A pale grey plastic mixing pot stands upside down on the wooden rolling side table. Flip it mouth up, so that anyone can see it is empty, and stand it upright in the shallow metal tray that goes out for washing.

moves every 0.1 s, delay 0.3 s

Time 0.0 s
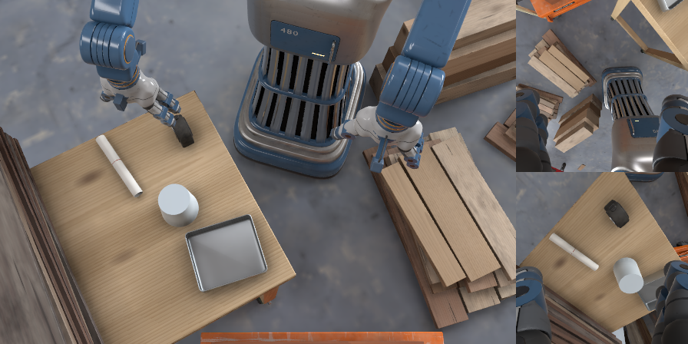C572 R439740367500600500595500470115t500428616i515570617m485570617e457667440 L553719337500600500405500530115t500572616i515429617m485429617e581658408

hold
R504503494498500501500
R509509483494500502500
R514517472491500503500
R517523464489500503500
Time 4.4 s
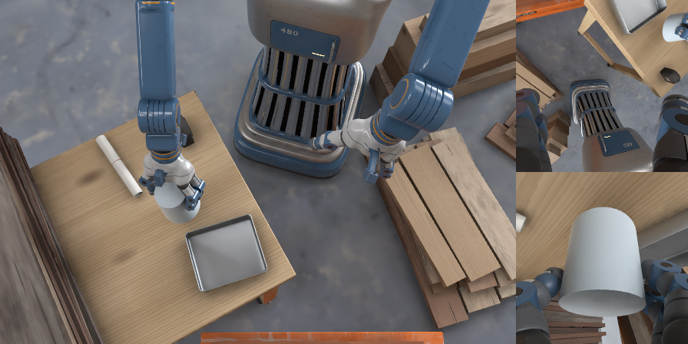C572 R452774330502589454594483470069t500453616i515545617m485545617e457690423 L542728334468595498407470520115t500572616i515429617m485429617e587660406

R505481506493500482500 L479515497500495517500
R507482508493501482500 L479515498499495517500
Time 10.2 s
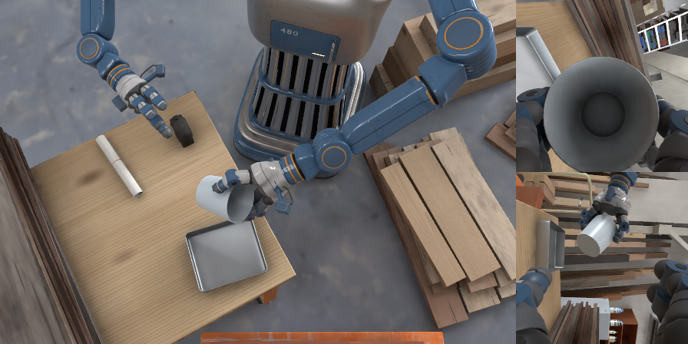C572 R446757366567500425499400500100t500438616i516560617m485560617e417739481 L487758321413536466455413523078t500551616i515450617m485451617e593708380

L495506482492500482500
L496508483492500483500
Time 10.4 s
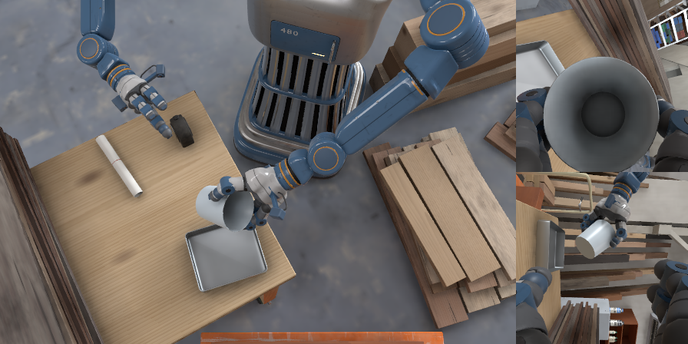C572 R446757366567500425499400500100t500438616i516560617m485560617e417739481 L486758317418544463445421528078t500551616i515450617m485451617e584700381

L496510485492500483500
L496513486492500482500
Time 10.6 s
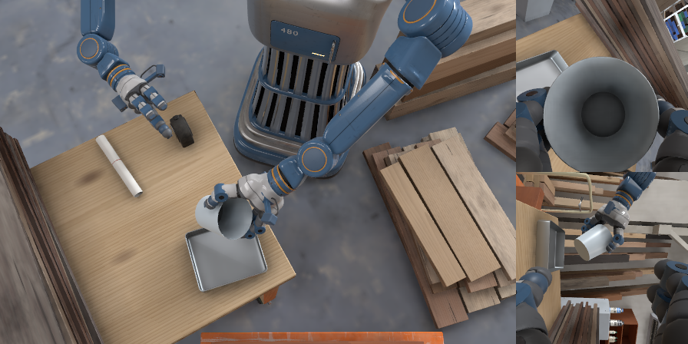C572 R446757366567500425499400500100t500438616i516560617m485560617e417739481 L484759313424552461436431533078t500551616i515450617m485451617e573694384

L495514488492500482500
L496515491492500483500
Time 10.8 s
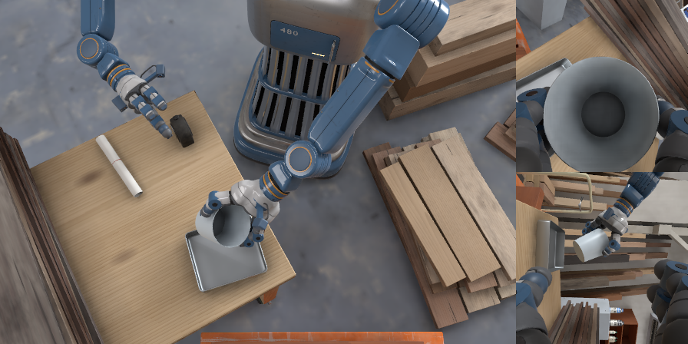C572 R446757366567500425499400500100t500438616i516560617m485560617e417739481 L483761309431559458428442537078t500551616i515450617m485451617e563693386

L498515493492500483500
L499514496491501483500
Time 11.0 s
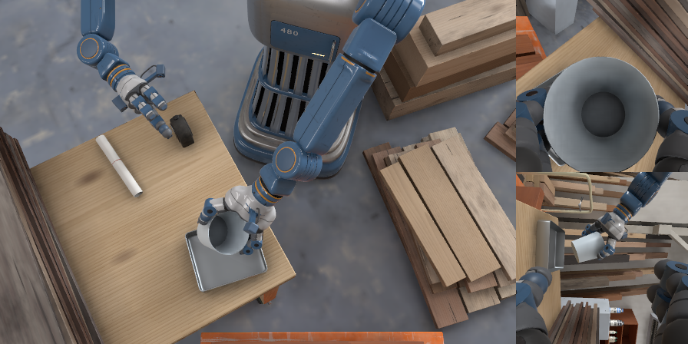C572 R446757366567500425499400500100t500438616i516560617m485560617e417739481 L482763306439565454421454541078t500551616i515450617m485451617e553694389

L499512498491501483500
L500510499493500485500
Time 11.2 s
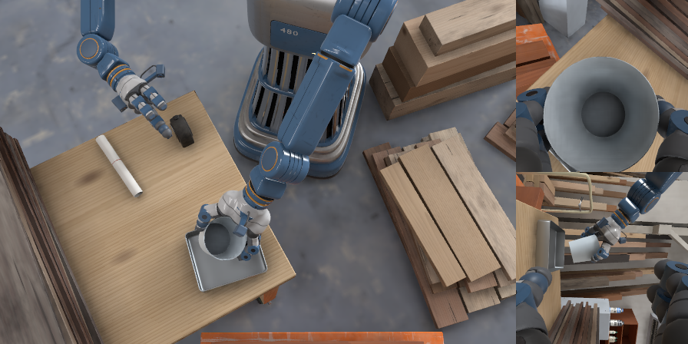C572 R446757366567500425499400500100t500438616i516560617m485560617e417739481 L481767304447569451416467544078t500551616i515450617m485451617e544697392

L500508500495500489500
L500504500497500494500
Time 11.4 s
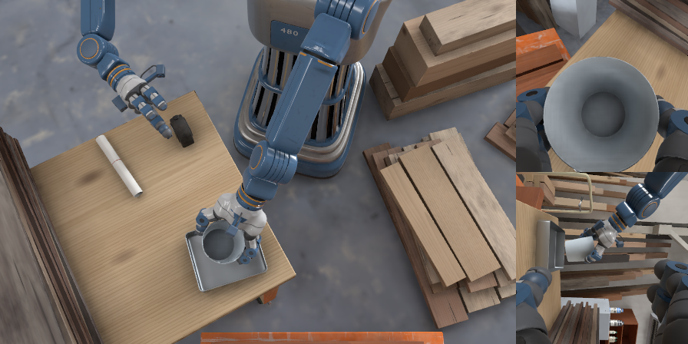C572 R446757366567500425499400500100t500438616i516560617m485560617e417739481 L481770303456572446413481546078t500551616i515450617m485451617e538700395

hold
hold
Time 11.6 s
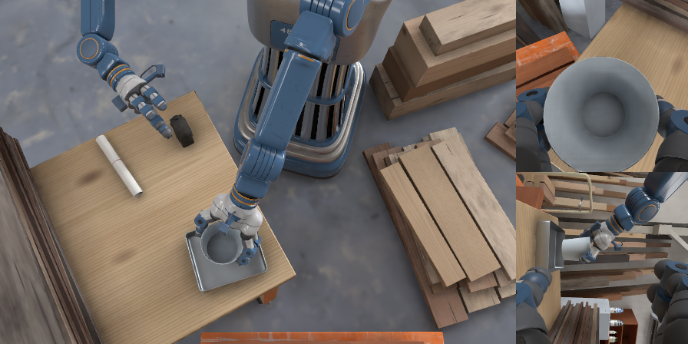C572 R446757366567500425499400500100t500438616i516560617m485560617e417739481 L480772302464573442412494547078t500551616i515450617m485451617e532703398

hold
hold
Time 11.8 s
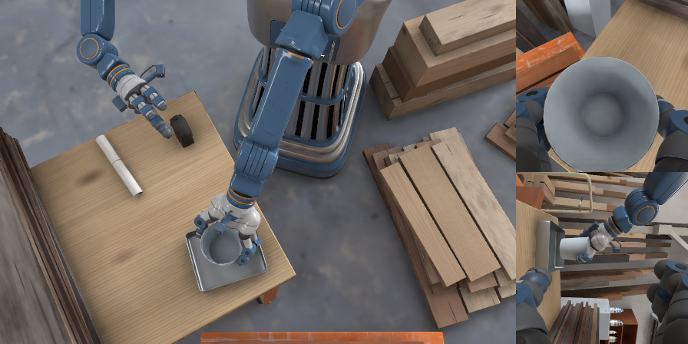C572 R446757366567500425499400500100t500438616i516560617m485560617e417739481 L480773302468574441412500547078t500551616i515450617m485451617e530705399

L501510500
L501519499
L501524499
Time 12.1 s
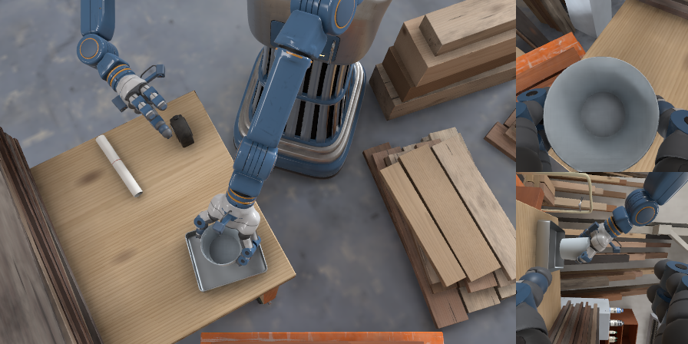C572 R446757366567500425499400500100t500438616i516560617m485560617e417739481 L480773302468574440412500547078t500551616i515450617m485451617e530705399

L500523500
L501519500500500499500
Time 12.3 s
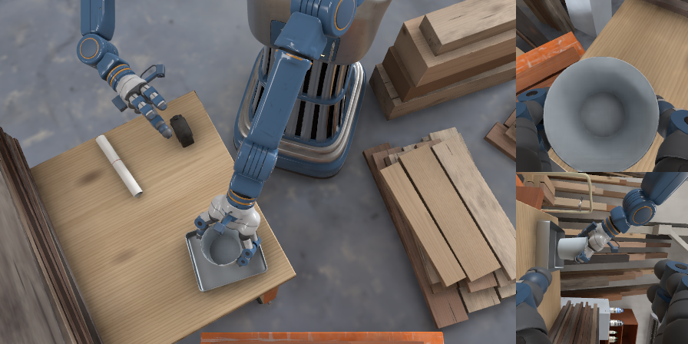C572 R446757366567500425499400500100t500438616i516560617m485560617e417739481 L481776302468574440412500547078t500551616i515450617m485451617e530706399

L500513500
L500508500
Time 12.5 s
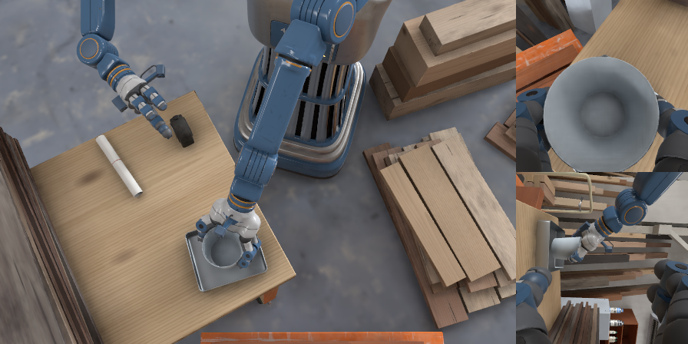C572 R446757366567500425499400500100t500438616i516560617m485560617e417739481 L480781302468574440412500547078t500551616i515450617m485451617e530710398

L501506501
L500502500
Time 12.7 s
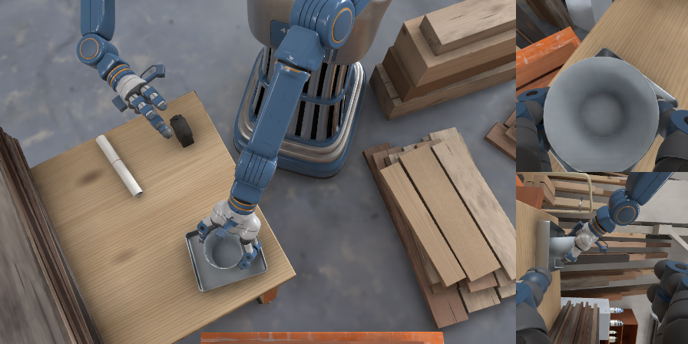C572 R446757366567500425499400500100t500438616i516560617m485560617e417739481 L481785302469574440412501547078t500551616i515450617m485451617e530713397

Li499508500m501506500
hold
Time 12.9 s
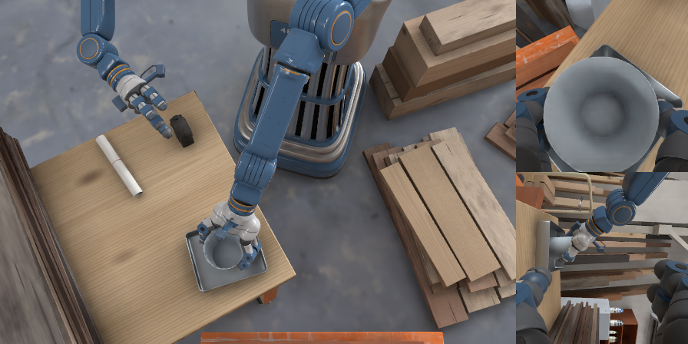C572 R446757366567500425499400500100t500438616i516560617m485560617e417739481 L480787302469574440412501547078t500551616i515450617m485451617e530715397

hold
L501501501t500496500i499504500m500503500
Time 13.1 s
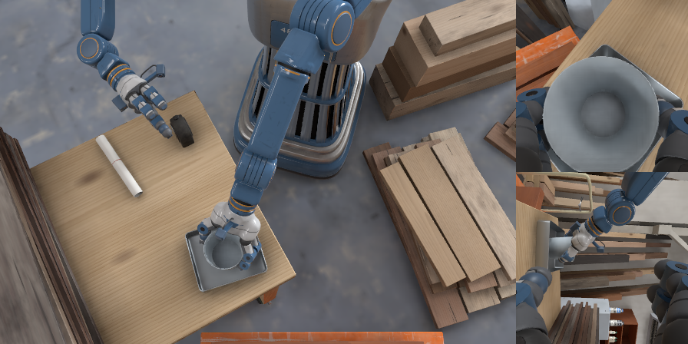C572 R446757366567500425499400500100t500438616i516560617m485560617e417739481 L480787302469574440412501547078t500551616i516450617m485451617e530716397

Lt500501500i500501500m499500500
L500500501i500499500m500499500
L500499501t500502500i500498500m500498500
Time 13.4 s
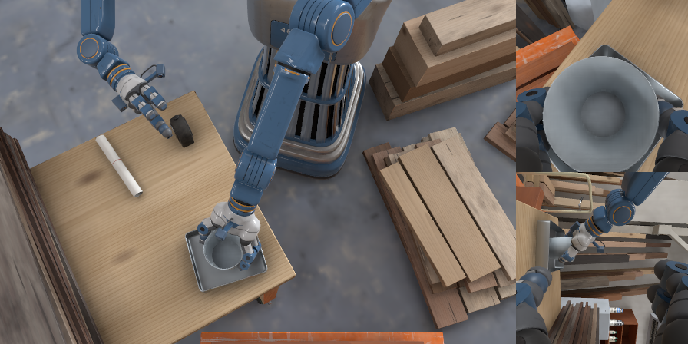C572 R446757366567500425499400500100t500438616i516560617m485560617e417739481 L480787302469574440412501547078t500551616i516450617m485451617e530716397

L501495502t500502500i500498500m500498500
L501491502t500503500i500497500m500497500
L502482504t500509500i500492500m500491500
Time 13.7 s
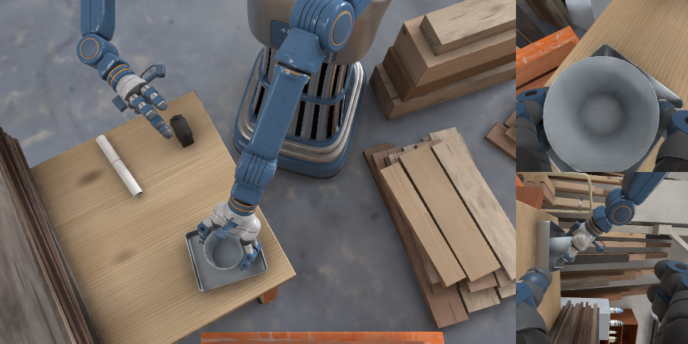C572 R446757366567500425499400500100t500438616i516560617m485560617e417739481 L481787302469574440412501547080t500552616i516449617m485450617e530715397

L503473506t500515500i500487500m500488500
R500499501 L504462508t500514500m500488500
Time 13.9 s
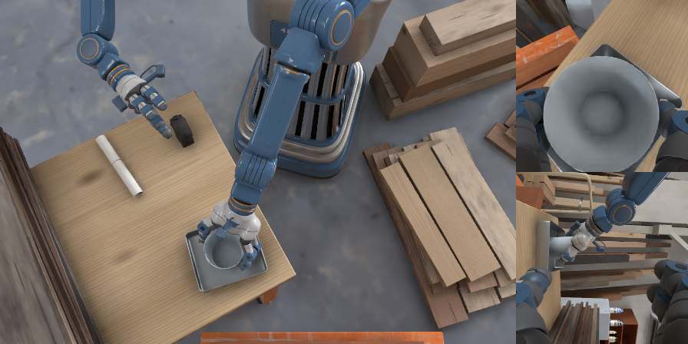C572 R446757366567500425499400500100t500438616i516560617m485560617e417739481 L481786302469574441412501547082t500553616i516447617m485449617e530714397

L505457510i500492500m500491500
L505458510t500504500i499495500m500493500
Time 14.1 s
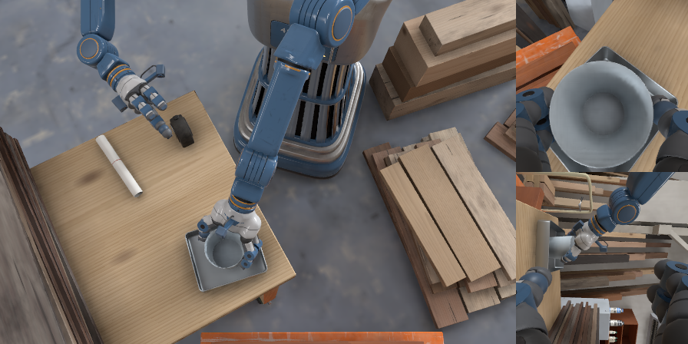C572 R446757366567500425499400500100t500438616i516560617m485560617e417739481 L481783303469574440412501547087t500555616i516445617m485447618e530710398

L504465508
L502480505
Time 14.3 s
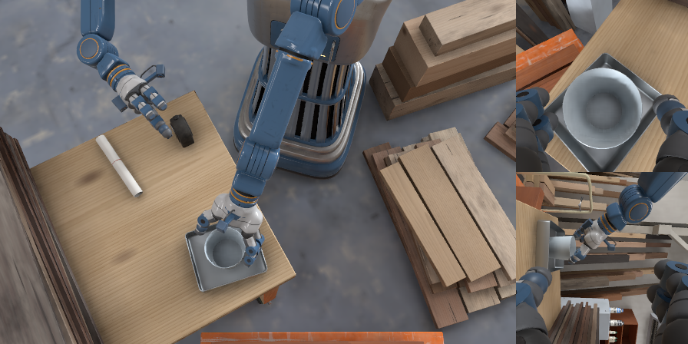C572 R446757366567500426499400500100t500438616i516560617m485560617e417739481 L482775304469574440412501547104t500565616i516437618m485439618e530702400

hold
L500499500
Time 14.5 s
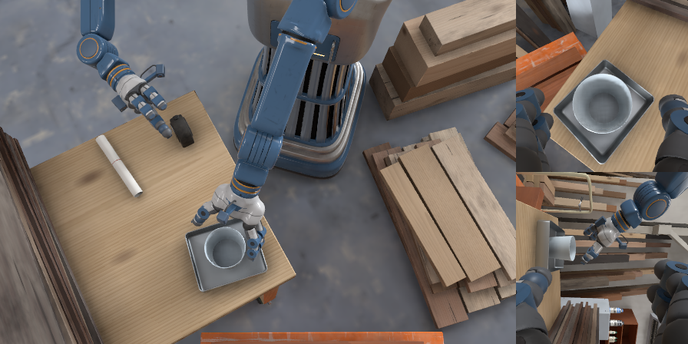C572 R446757366567500426499400500100t500438616i516560617m485560617e417739481 L483766306469574440412501547112t500569616i516434617m485434618e531694403

hold
hold
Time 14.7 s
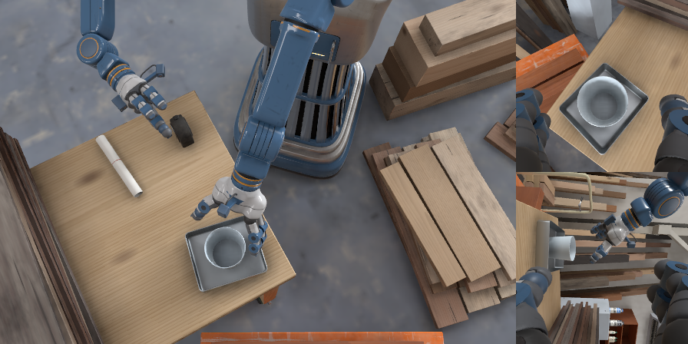C572 R446757366567500426499400500100t500438616i516560617m485560617e417739481 L484761308469574440412501547115t500569616i515432617m485432618e531690404

hold
hold
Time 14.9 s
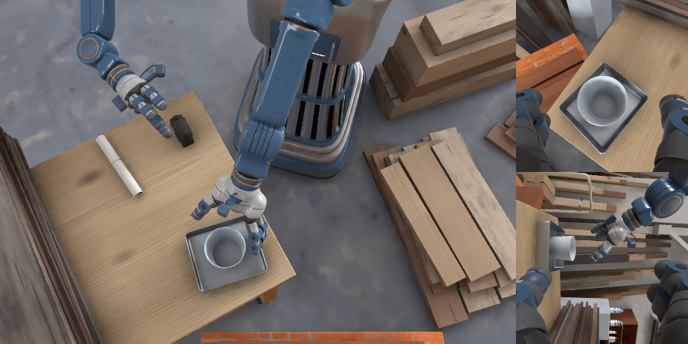C572 R446757366567500425499400500100t500438616i516560617m485560617e417739481 L484761308469574440412501547115t500569616i515432617m485432618e531690404

hold
hold
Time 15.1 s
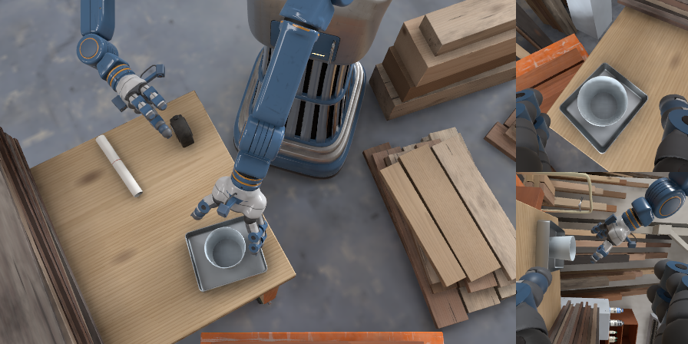C572 R446757366567500425499400500100t500438616i516560617m485560617e417739481 L484761308469574440412501547115t500569616i515432617m485432618e531690404

hold
hold
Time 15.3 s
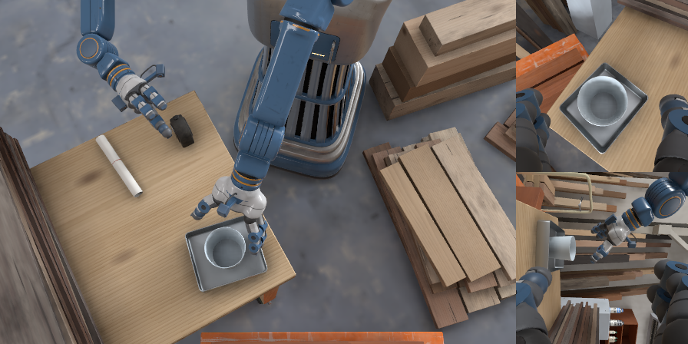C572 R446757366567500425499400500100t500438616i516560617m485560617e417739481 L484761308469574440412501547115t500569616i515432618m485432618e531690404

hold
hold
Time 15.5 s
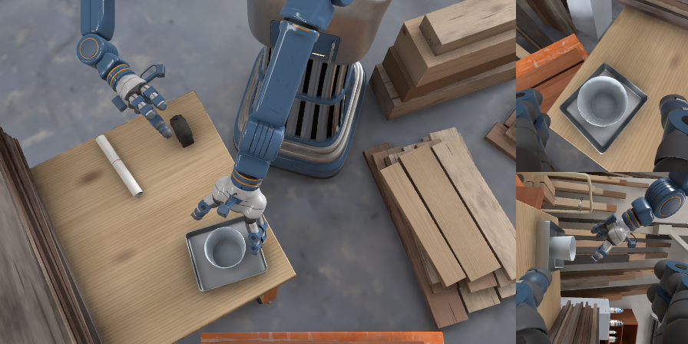C572 R446757366567500425499400500100t500438616i516560617m485560617e417739481 L484761308469574440412501547115t500569616i515432618m485432618e531690404

done
